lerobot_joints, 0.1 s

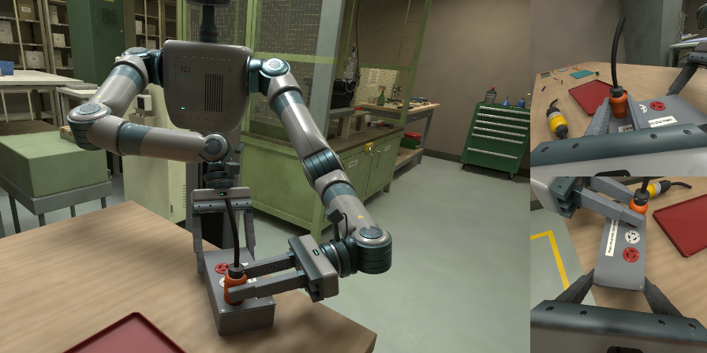R joints 71 -3 -89 82 -139 74 65, 673 204 26, 50 22 -84, 40 -92 0, 100. L joints 52 26 -21 39 -70 80 -90, 809 240 82, 30 -93 -21, -95 -30 0, 37. Torso joints 728. Camera 1282 303 451, -94 -5 -33, -8 99 8
{"right_j1.pos": 71.4, "right_j2.pos": -2.7, "right_j3.pos": -88.6, "right_j4.pos": 81.9, "right_j5.pos": -138.9, "right_j6.pos": 74.2, "right_j7.pos": 65.5, "right_grip.pos": 78, "left_j1.pos": 52.2, "left_j2.pos": 25.8, "left_j3.pos": -20.9, "left_j4.pos": 38.8, "left_j5.pos": -69.9, "left_j6.pos": 80.1, "left_j7.pos": -89.7, "left_grip.pos": 29, "t1.pos": 728.4}

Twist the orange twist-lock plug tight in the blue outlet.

{"right_j1.pos": 71.4, "right_j2.pos": -2.6, "right_j3.pos": -88.6, "right_j4.pos": 82.0, "right_j5.pos": -138.8, "right_j6.pos": 74.2, "right_j7.pos": 65.3, "right_grip.pos": 70, "left_j1.pos": 52.4, "left_j2.pos": 26.0, "left_j3.pos": -21.0, "left_j4.pos": 39.2, "left_j5.pos": -69.8, "left_j6.pos": 80.5, "left_j7.pos": -89.3, "left_grip.pos": 21, "t1.pos": 728.7}
